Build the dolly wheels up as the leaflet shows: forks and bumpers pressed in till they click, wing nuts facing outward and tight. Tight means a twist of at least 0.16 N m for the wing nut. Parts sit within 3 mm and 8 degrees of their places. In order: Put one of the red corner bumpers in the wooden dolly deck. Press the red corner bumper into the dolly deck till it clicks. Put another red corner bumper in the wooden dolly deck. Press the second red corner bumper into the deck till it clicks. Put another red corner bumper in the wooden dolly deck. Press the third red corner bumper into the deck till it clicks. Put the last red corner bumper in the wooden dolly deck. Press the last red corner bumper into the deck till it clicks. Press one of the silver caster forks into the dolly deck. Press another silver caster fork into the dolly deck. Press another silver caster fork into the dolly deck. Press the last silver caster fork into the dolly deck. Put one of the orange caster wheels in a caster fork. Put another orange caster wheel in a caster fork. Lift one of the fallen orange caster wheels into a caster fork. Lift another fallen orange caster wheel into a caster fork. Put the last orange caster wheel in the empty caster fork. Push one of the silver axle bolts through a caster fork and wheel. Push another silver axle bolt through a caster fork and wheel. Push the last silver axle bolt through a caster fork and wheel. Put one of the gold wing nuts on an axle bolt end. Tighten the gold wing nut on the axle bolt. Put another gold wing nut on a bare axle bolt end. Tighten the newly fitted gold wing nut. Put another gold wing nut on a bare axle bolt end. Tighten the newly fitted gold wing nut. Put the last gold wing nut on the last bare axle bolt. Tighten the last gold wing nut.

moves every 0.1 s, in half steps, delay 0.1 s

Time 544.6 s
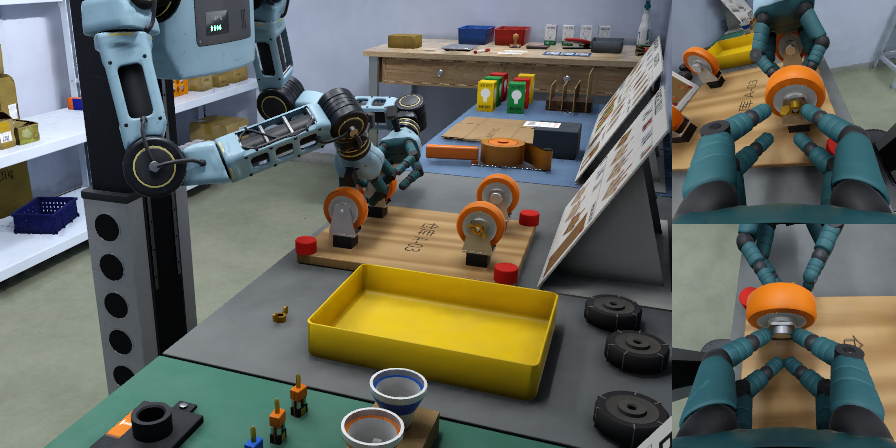C520 R514601572523577560593500463021t519479630i519517629m481509631r481491630e429574518 L526599594475540412409520535028t518525632i519481631m481481631r481518631e467573666

R481454463t500501500m500509500r500491500 L531460521t500495500i500500501m500500501r500501501
R486438457t500503500i500501501m500509500 L538454473t500496499i500507498m500506498r500495498
R514442446493500503500t500502501r500492501 L546446420t500507504i500487506m500489504r500512505
R545458430489502508500 L549440386502500500500
R567472405480504511500i500501501m500503501 L537442362510500501500
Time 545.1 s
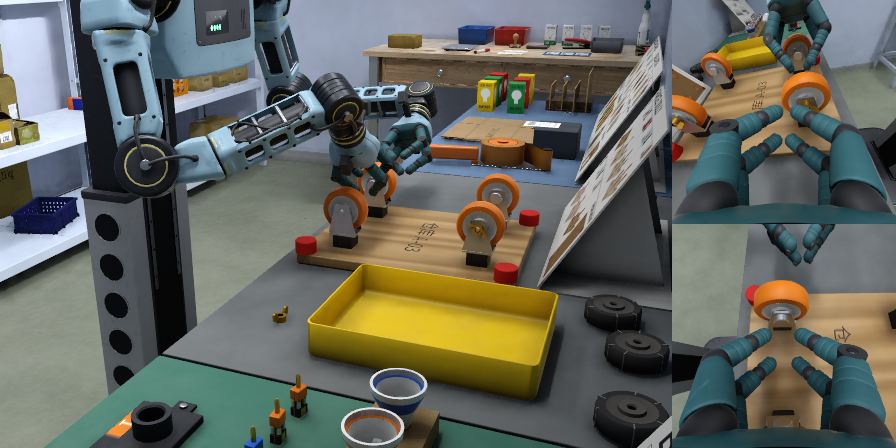C520 R513592565523578558593500463023t519480631i519519630m481518631r481482631e431572513 L533591593474540412409520536010t518515630i519489629m481489629r481511629e476573663

R568478381476504513500 L516450351522498501500
R544482357474506514500r500499500 L485464344532498501500r500502500
R510484342472506514500 L456476348538496502500e534496420
R478490335472508514500 L424498363540494500500
R458492334472506514500 L400520388542494500500
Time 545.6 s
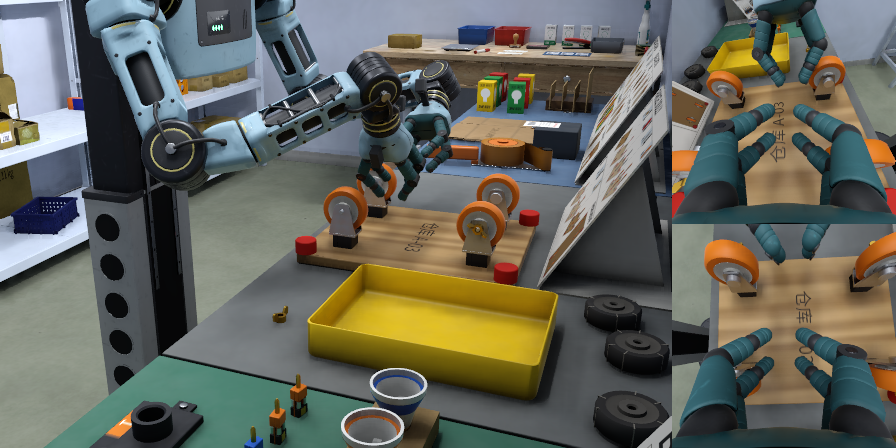C520 R523589543518587547592502461024t519480631i519520631m481520631r481480631e441566506 L535584567474552419409513538018t518517631i519483631m481482631r481517631e485572652

R446496336470508514500 L384546440542494500500
R435500341469506516500e453458422 L378564488540494500500
R426506347469508516500e441456424 L395566523534494501500
R415512354469506516500 L416554532526496500500
R403522364470508514500 L448534525518498501500
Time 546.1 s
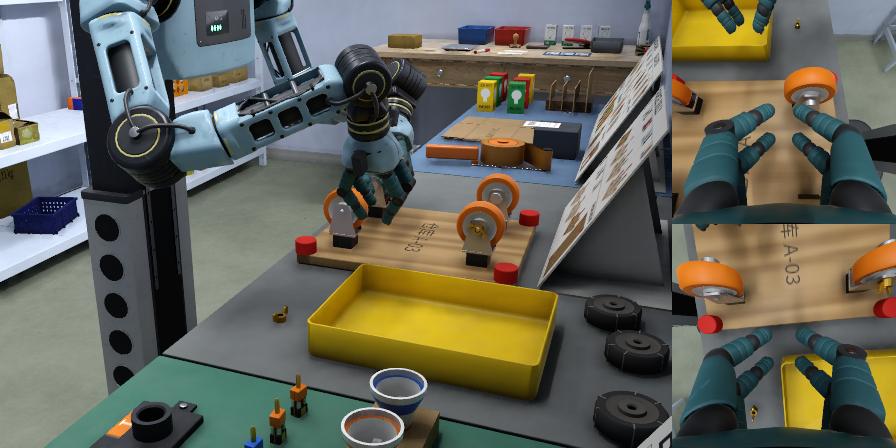C520 R513589511511595529590503456024t519480631i519520631m481520632r481480631e434559492 L515593556477572435407503536018t518517631i519483631m481482631r481518631e479574648

R389532378470506514500
R373546400470506514500
R366554423470506514500
R378552449474506512500
R402542467478504509500
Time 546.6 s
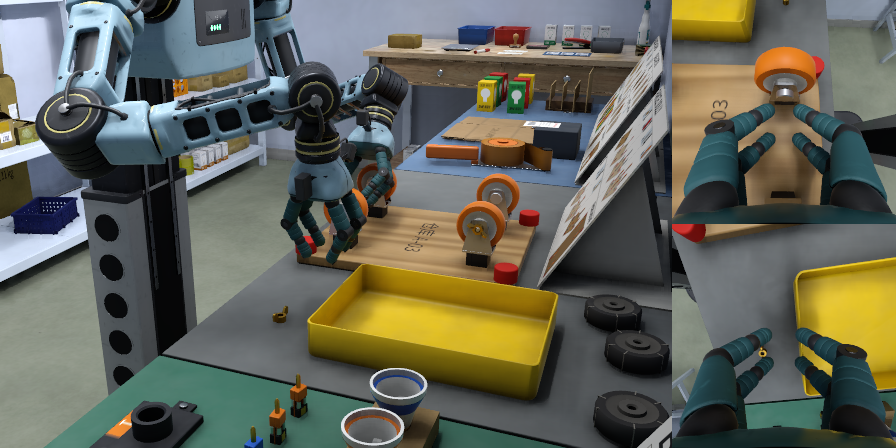C520 R489597486503600507587501451024t519480631i519520631m481520632r481480631e409550481 L509598559477577440407500536018t518517631i519483631m481482631r481518631e476575651

R438526483
hold
hold
L500500502
hold
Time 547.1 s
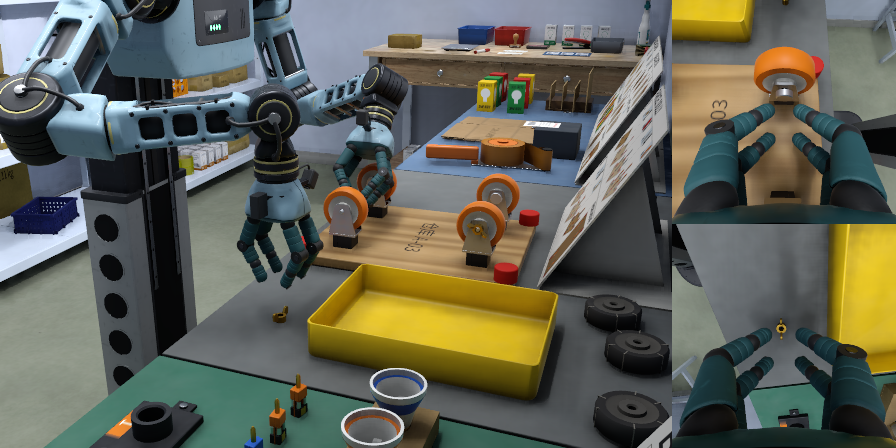C520 R479601482500600500586500450024t519480631i519520631m481520632r481480631e402547481 L509597559477577441407500536018t518517631i519483631m481482631r481518631e476575650

hold
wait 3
R497498506 L499500506
hold
L499500506
hold
